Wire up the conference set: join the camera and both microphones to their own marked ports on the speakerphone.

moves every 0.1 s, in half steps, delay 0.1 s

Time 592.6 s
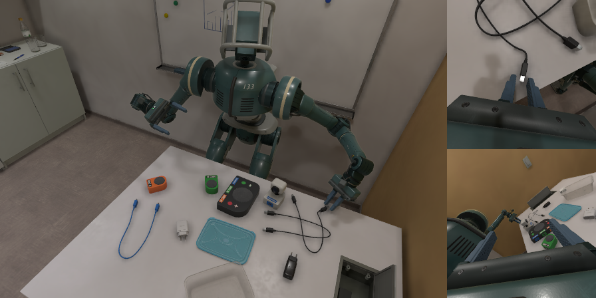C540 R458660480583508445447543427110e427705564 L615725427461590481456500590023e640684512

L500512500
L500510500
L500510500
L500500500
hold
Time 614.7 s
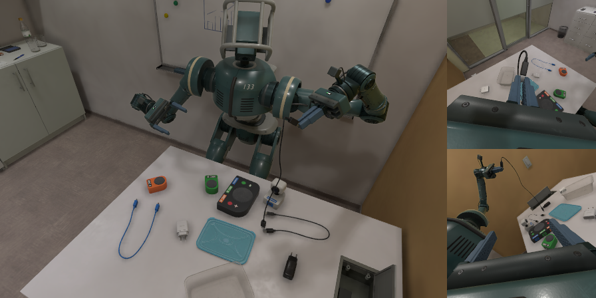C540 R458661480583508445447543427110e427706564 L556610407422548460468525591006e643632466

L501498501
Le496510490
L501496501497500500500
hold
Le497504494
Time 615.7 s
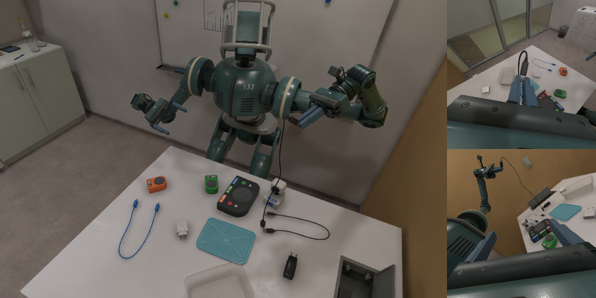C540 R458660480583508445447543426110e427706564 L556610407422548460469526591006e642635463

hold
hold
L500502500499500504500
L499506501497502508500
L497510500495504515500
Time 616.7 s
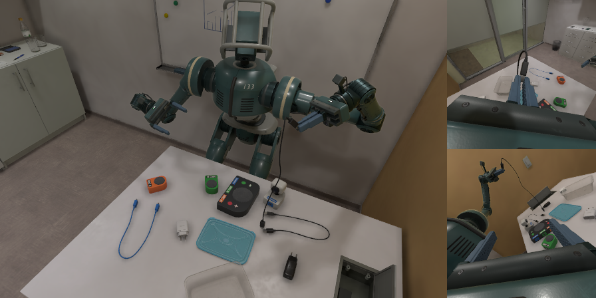C540 R458660480583508445447543427110e427706564 L556612407414534461469526591006e644644467

hold
hold
hold
hold
hold
Re500500500 Le497506494
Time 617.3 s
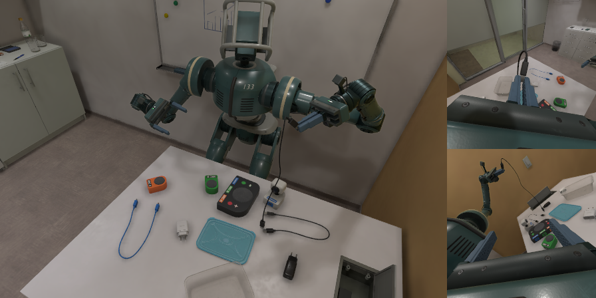C540 R458660480583508445447543427110e427706564 L556612407414533461469526591006e644644467

L499500499
Re500500500 Le496508493
hold
Re500500500 L499500501e496510493
Le496510493
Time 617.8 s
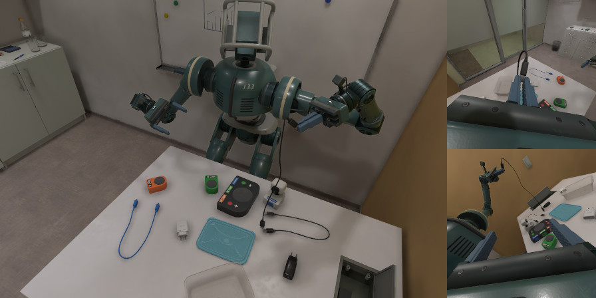C540 R458660480583508445447543427110e427706564 L556613407414533461468526591006e644645466

Le495508491
Le495508491
L500498500e493512490
Le489518483
Le488520481
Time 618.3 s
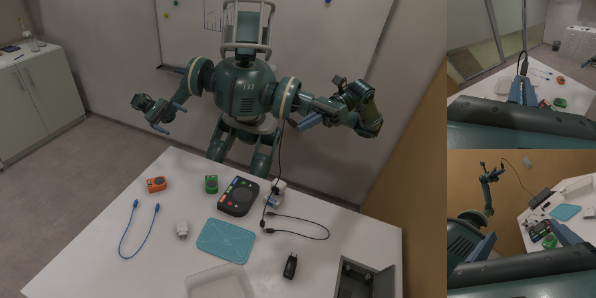C540 R458660480583508445447543426110e427705564 L556613407414533461468526591006e642648464

Le485524478
Le482524476
Le475530471
Le468532467
L499498501e461536460
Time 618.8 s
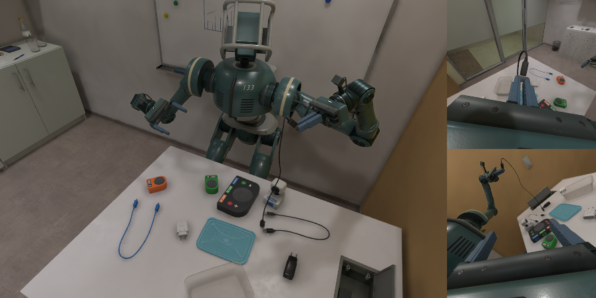C540 R458661480583508445447543427110e427706564 L556613407414533461468526591006e638654458

L497500500500502500500e454538455
Le458528462
hold
hold
hold
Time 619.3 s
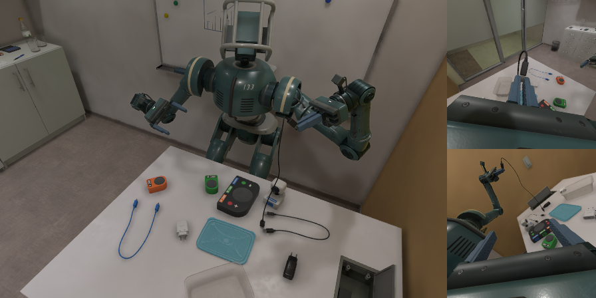C540 R458660480583508445447543427110e427706564 L555612407414533461469526591006e628662449

R489510503504496507460 L476494509504500499500e499486493
R477520505510492513460 L449488519509502497500e490466481
R467532509514486520460 L422480528510502496500e475452466
R462538512518482524460 L406476532513504496500
R453542512518482527460 L397476538513504496500
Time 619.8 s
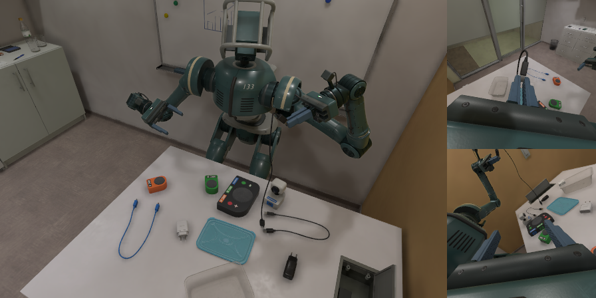C540 R454664481585518451448543426088e423702564 L546610410414537464470522593006e626656445

R449544513519482529460 L394480543514504495500
R447546515519482529462 L393486550514506495500
R449546513519482529500e456448495 L396494553513508493500
R449544513519482529500e450432503 L398504556513508493500
R447544512518482530500e450422506 L400512557513508493500
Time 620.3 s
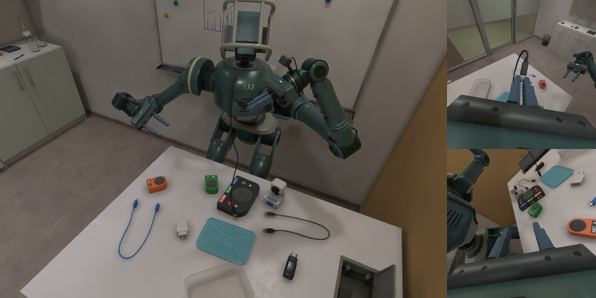C540 R443675484584543468450543425047e411690562 L521606420415545472474512596006e605644430

R446542513518482530500e458424499 L406530555513510493500
R446544513519480531500e466434491 L410548553511510492500
R446544516519482531500e472442485 L423570549504512490500
R447542515518482530500e479456481 L437584544497514489500
R457540508518482530500e485468473 L451596539490518484500
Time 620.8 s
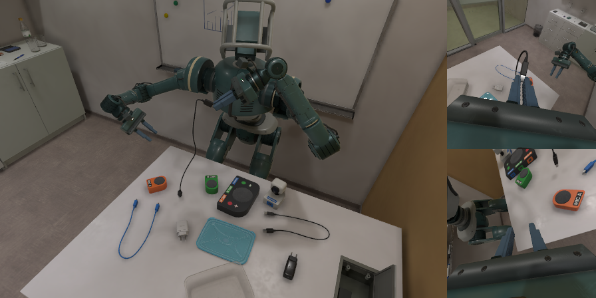C540 R427687488571570495452542423032e400672561 L494616436417554485484503599006e586642425

R472536497519482526500e489478460 L460602536485522481500
R505532482524488510500e494490442 L463606536479522481500
R533526465527494493500e501504429 L465608536478522483500
R533516471520498489500e504506446 L465606533478520483500
R516506488 L465606533479520484500
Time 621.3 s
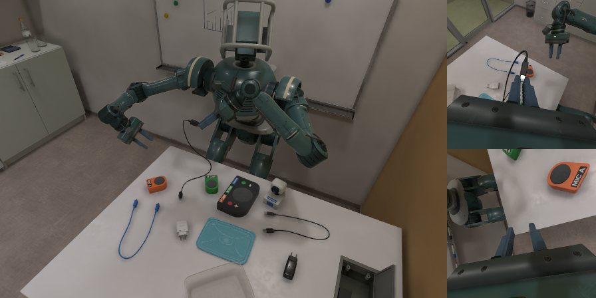C540 R424696485560578518456551426032e398668549 L483643445425565490503519598006e579651425

L464604535478520485500
R500500500500502500500 L465606533476518487500
R500500500 L465604533475516488500
R503500497501500499500 L464604535476516490500
R530506477511500492500e504500463 L463604533475516491500
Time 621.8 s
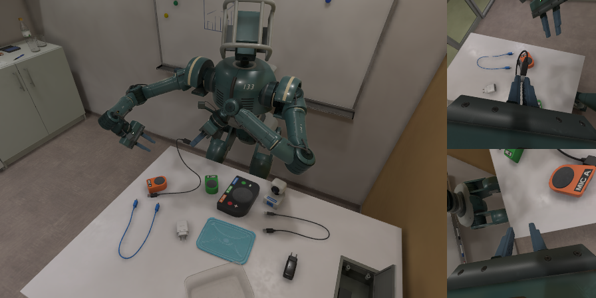C540 R426697484562576521457555429032e398668546 L473671454432572488523537590006e570661426

R563514450524500485500e510498427 L463604530475516491500
R582518438531500481500e517496403 L463604530475516494500
R582518438533500479500e525494401 L464600529476514495500
R566514448529500484500e526492417 L470582526479512498500
R550510460520500489500e524494435 L477562519484508498500
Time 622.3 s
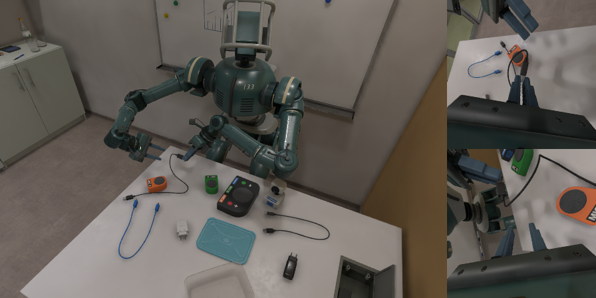C540 R439700474570563534464571440032e402667528 L464696461435574481537552577006e559671431

R526504478510502493500e513496468 L488534511493504498500
R510502493 L496512504
hold
R500500500 L500498500500500500500
hold
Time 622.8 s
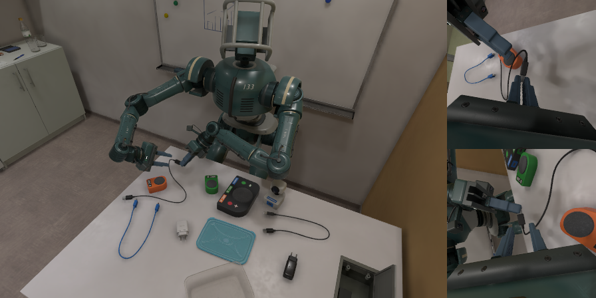C540 R448702467574553541470581450032e405666520 L460707465435573477541558570006e556675433

hold
hold
R516508502
R530516505
R535520511
R531520512
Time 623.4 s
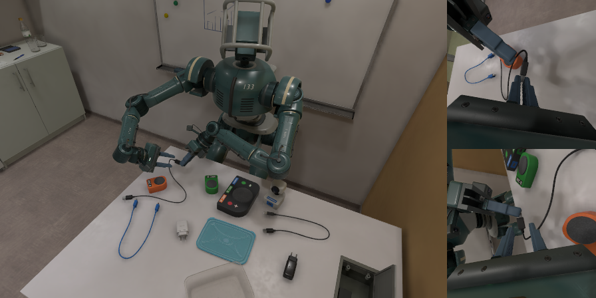C540 R451703467574553541470581450032e405668520 L460707465435573477541559570006e556675433

R522518515
R515516516
hold
hold
R500500500
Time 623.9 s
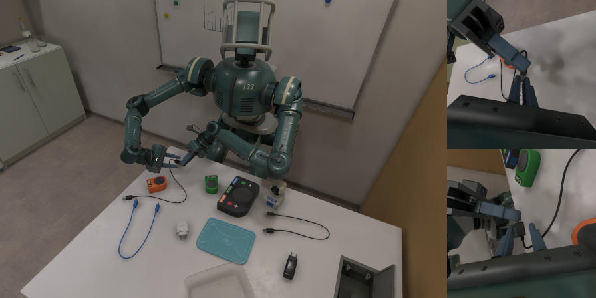C540 R456707471574553541470581450032e405670522 L460707465435573477541559570006e556675433

R500500500500500500468
hold
hold
hold
hold
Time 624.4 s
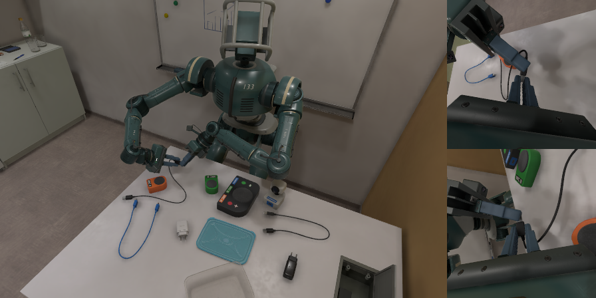C540 R456707471574553541470581450015e405670522 L460707465435573477541559570006e556675433

hold
hold
hold
L500498500500500500514
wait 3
L510502493
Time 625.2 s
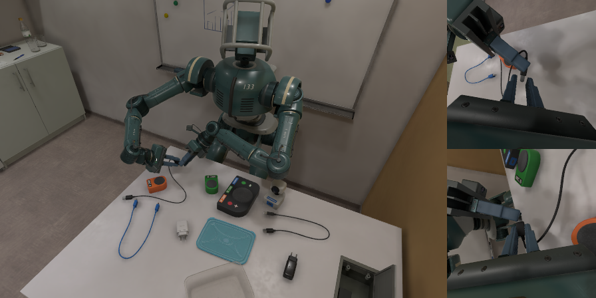C540 R456707471574553541470581450015e405670522 L460707465436573477541558570020e556675433

L530502482
R496504510491500505500 L546502473507514496540
R485510525476500515500 L551502473520538492540
R474520542460500525500 L553502474530552488540e604464478
R466526552448500533500 L550500477534556487537e581486495
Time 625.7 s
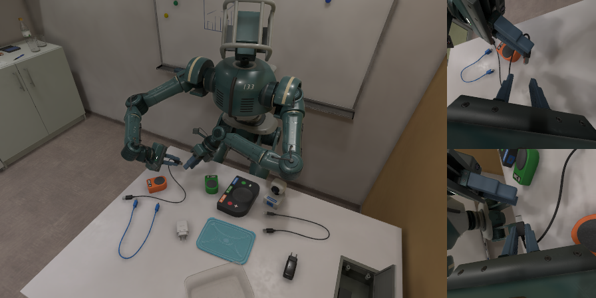C540 R455708473571560536466575444015e403669527 L468707460436576490552553567038e569671429

R459532559441500537500 L547502477536558485500e555492500
R455536563436500540500 L551506478534560481500e521492499
R456538564436498540500 L557512476533562477500
R464532554444498534500 L561518474532564472500
R474522539460500525500 L560524473529562469500
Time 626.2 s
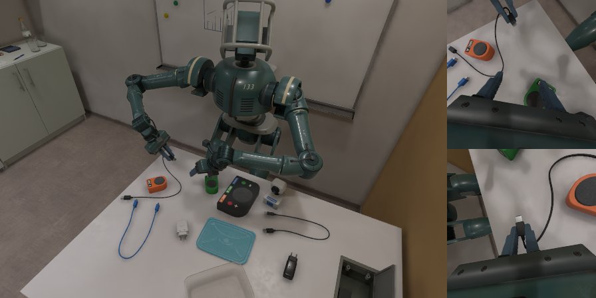C540 R445717488546589495449522417015e396658562 L482709454457580542587524543075e580668428

R487512521479500512500 L551524476523552472500
R496504507 L539520482516538479500
L523514492507522487500
R500500500500500500500 L509506497
hold
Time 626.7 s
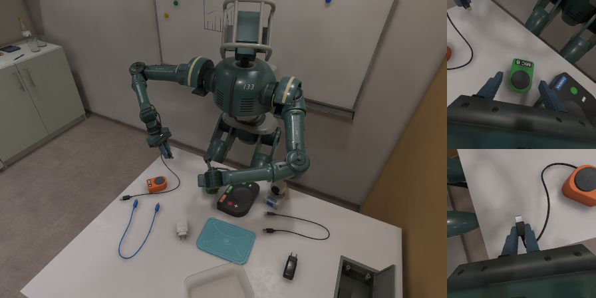C540 R441720493536591478449500414015e398651574 L493714448493574567600501509075e569668428

hold
hold
L497518506500498500494
L497536511
L498542518500498500500
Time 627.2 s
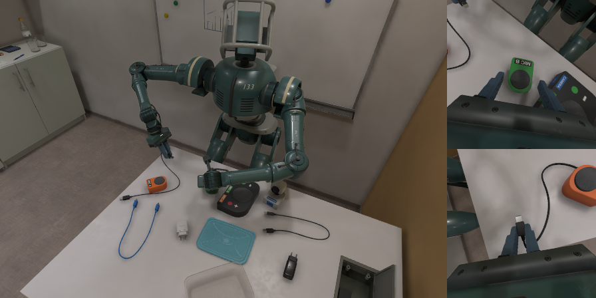C540 R441720494536591478449500414015e398651575 L493716449495574567600500507069e569668429

L497536523
L498530524
L498526521
L498514513
hold
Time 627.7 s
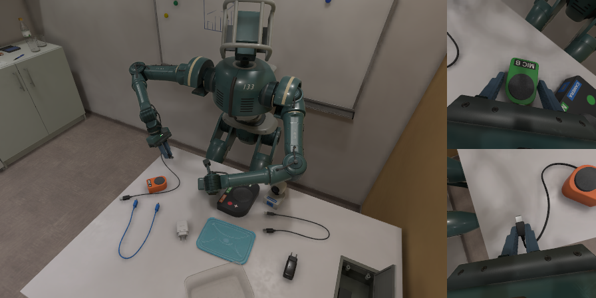C540 R441720493536591478449500414015e398651574 L493725454495574567600500508069e569673430

L500500500
L500500500500500500460
L500500500500500500460
L500500500500500500460
L500500500500500500460
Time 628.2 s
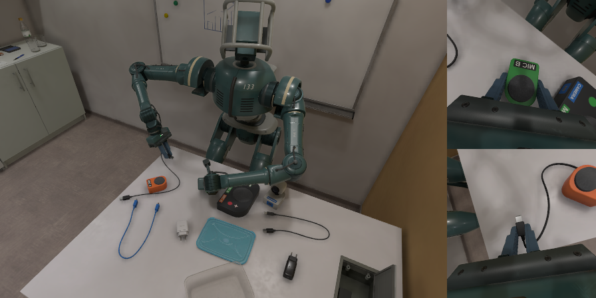C540 R441720493536591478449500414015e398651574 L493725455495574567600500508057e569674431

L500500500500500500490
L500500500500500500490
L500500500500500500490
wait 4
R506504497 L493492507500498500500
R513510493 L484484518500494500500
R519512490 L474484525500482500500
R520512492 L468490528501470501500
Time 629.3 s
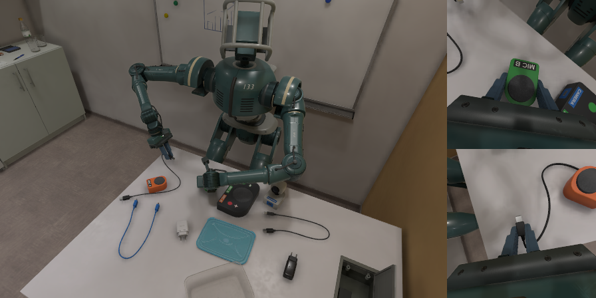C540 R443721493536591478449500414015e398652573 L491723457493575566599500511056e568673431

R519512493 L465496530501464501500
R519514493 L461498532500462500500
R517512492 L461500532500460500500
R514510492 L463500530500460500500
R509506495 L465500530500460500500
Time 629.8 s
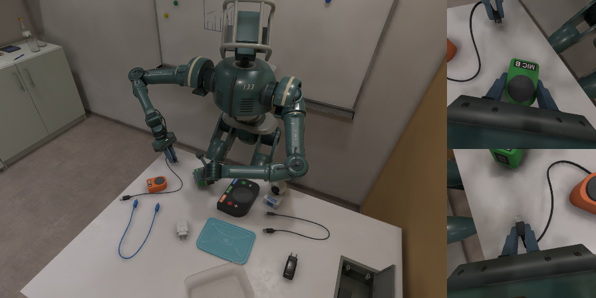C540 R448724490536591478449500414015e397656569 L481723465471574560590500544056e571676431

L463498530500460500500
L463500530501460501500
L463498530501462501500
L467500529500462500500
L466500528500462500500
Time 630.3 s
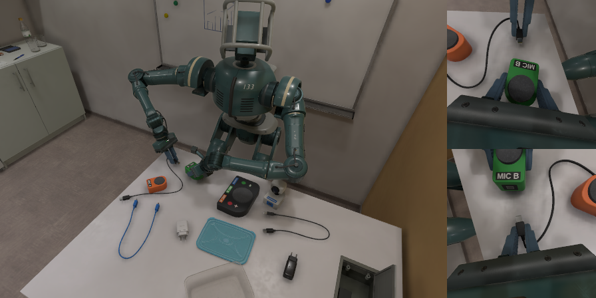C540 R448725490536591478448500414015e397657568 L471723473452574546569500572056e571678432

L471500525500466500500
L478502518500474500500
L484506512500486500500
L490510510e490506504
L496508504e494500500
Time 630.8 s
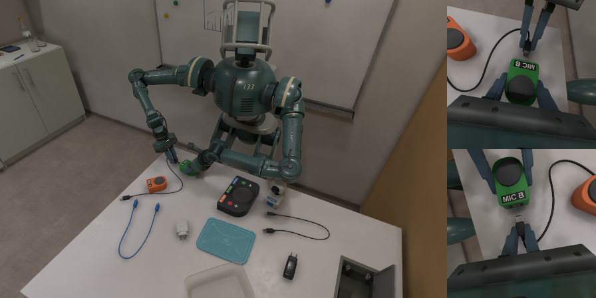C540 R448725490536591478448500414015e397657568 L465724478443575534552500586056e567681434

Le499498499
L500500500
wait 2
R506504497
R511506495500498500500
R514504492
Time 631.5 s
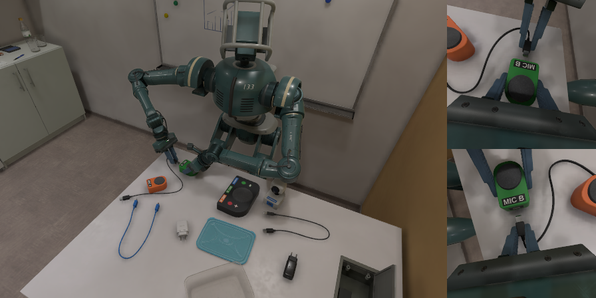C540 R449725490536591478448500414015e397658568 L465725478443575535552500586056e567681434

R513502493
R513502493
R513500493
R513500493
R509500495
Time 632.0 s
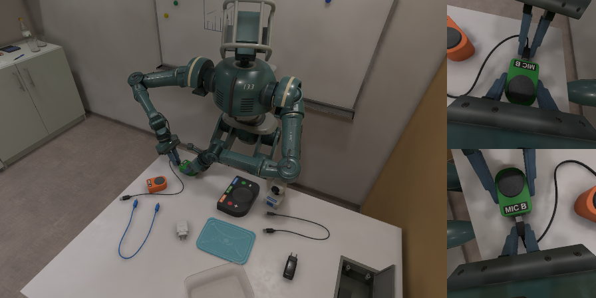C540 R452726488536591479449500414015e397660565 L465725478443574535552500586056e567681434

R507502496 L500500500499500501500
hold
hold
hold
R511502495499500499500 L494502503
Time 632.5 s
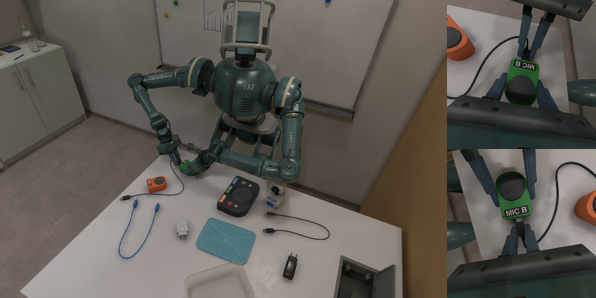C540 R453726487536591479449500414015e397661564 L465725478443574534551500586056e567681434

R520502489499500496500 L491504505501500501500
R521502488497500494500 L487506507
R521502488 L483508508501500504500
R521502488496498493500 L479512512
R524502488 L476514515
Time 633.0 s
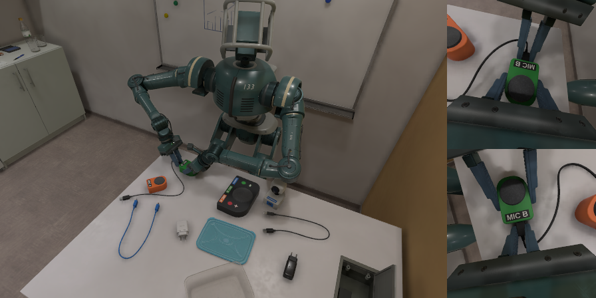C540 R455726486537590478449500414015e397662562 L465725478443574535552499586056e567681434

R526502486 L474514516503500506500
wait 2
R520502489 L479512512501500504500
R517502492496498496500 L483508511
R511502495497500497500 L487506507500500503500
R507500496499500499500 L491504505
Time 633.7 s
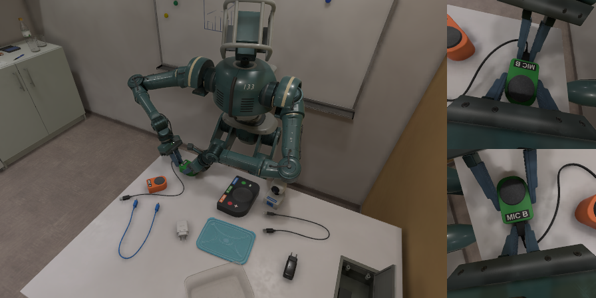C540 R455726486537590478449500414015e397662562 L465725478443574535551499586056e567681434

R500500500501498501500 L496502501499500501500
R496500504 L501500499
R494500506501500501500 L501500499499500499500
L503500497499500499500
hold
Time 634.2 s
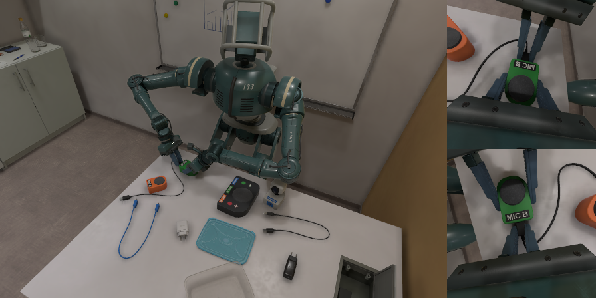C540 R455726487536591478449500414015e397662563 L465725478443574535552500586056e567681434

hold
R496502501 L503500497
R497502500501500501512 L500502497500500500514
hold
R500500500500500500500
L500500500
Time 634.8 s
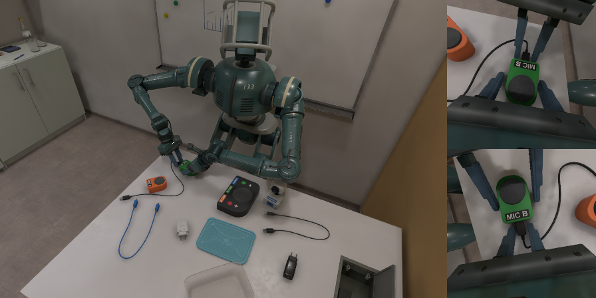C540 R454726487536591479449500414027e397662562 L465725478443574535552500586070e567681434

R499498501 L501498499
R486482508 L506488497
R471464514500502500509 L513476493
R456448512500510500500 L523460486
R446444499500524500500 L529450484
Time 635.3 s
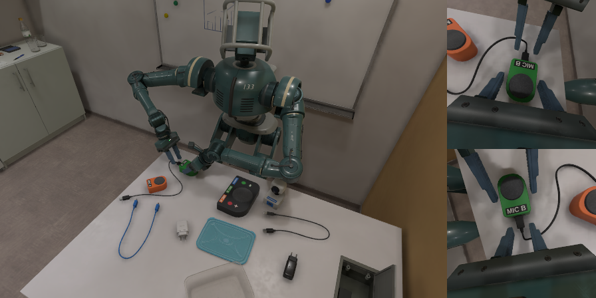C540 R450721488536591478448500415036e397659565 L467721477443574535552500586070e568680434

R447460471499548499500 L524454485
R452480447499568499500 L517468492
R456490431499580499500 L509484495
R456492428499582499500e495520460
R453492428499584499500e495520449
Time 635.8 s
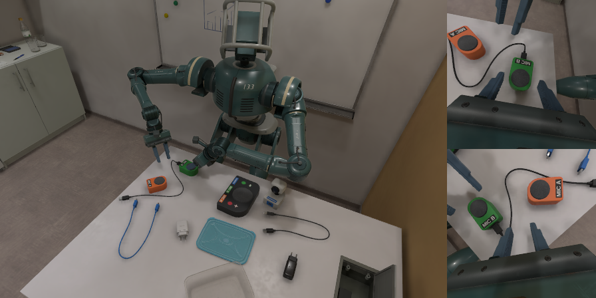C540 R438713477520590462412500453036e397655568 L471713474442574535552500586070e573675431

R455492430499582499500
R455494433497582500500
R456494434497580500500
R456496434500582500500
R455498435500582500500
